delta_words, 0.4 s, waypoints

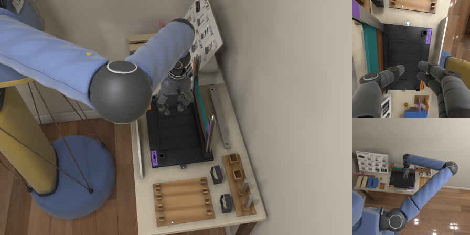R -8 1003 768, -7 100 -2, -99 -7 -15, 33, tips 0 -28 177, 15 27 178, -15 27 178. Base. Camera 2066, 0 81 58, 100 0 0

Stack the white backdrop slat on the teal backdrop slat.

R left 122 down 86 near 57 tipaway 1 close 1t500500500i500500500m500500500 B500500500
